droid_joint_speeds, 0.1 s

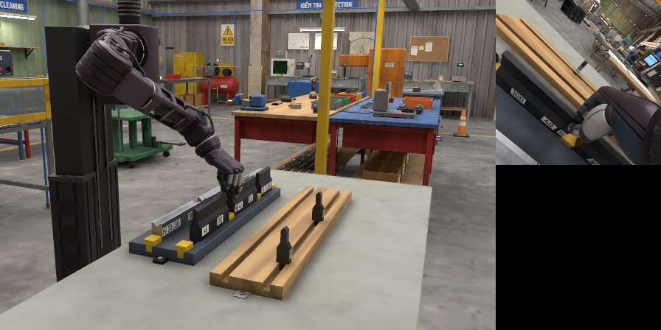R joints 73 77 -113 130 16 -60 97, 390 -278 81, 2 1 -100, 97 -23 2, 2, tips 13 29 104, 13 49 105, 5 38 53, -9 36 47, -18 35 43. Torso joints 774. Base. Camera 542 -1367 404, -10 97 -22, 99 11 2

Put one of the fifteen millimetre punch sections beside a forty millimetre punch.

[-0.04, -0.04, -0.01, -0.06, -0.04, 0.03, 0.04, 1.00, 0.000, 0.000, 0.000, 0.000, 0.000, 0.000, 0.000, 0.000, 0.000, 0.000, 0.000, 0.000, 0.000, 0.000, 0.000, 0.000, 0.000, 0.000, 0.00]
